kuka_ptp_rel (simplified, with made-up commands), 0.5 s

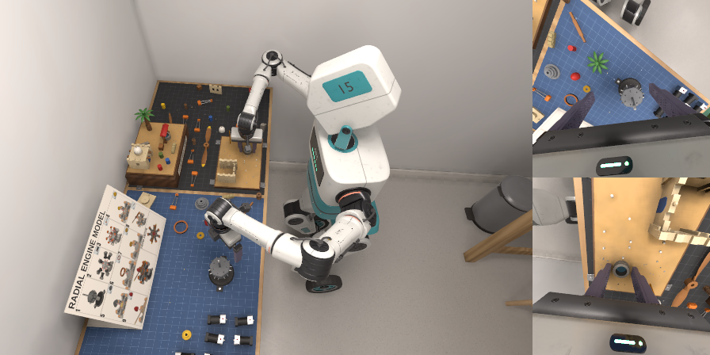R joints 96 52 -104 121 -94 92 -13, 374 -257 35, -3 -20 -98, 99 -14 0, 48. L joints 133 38 -132 95 -58 76 -104, 481 240 168, 0 0 -100, -59 81 0, 128. Torso joints 300. Base. Camera 426 681 1314, -8 -52 -85, -100 9 4

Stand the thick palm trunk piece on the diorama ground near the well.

R: PTP_REL {A1 3.21, A2 -1.14, A3 2.54, A4 0.75, A5 4.78, A6 2.49, A7 1.29}
L: PTP_REL {A1 -0.05, A2 0.03, A3 -0.01, A4 -0.03, A5 -0.02, A6 -0.02, A7 -0.05}
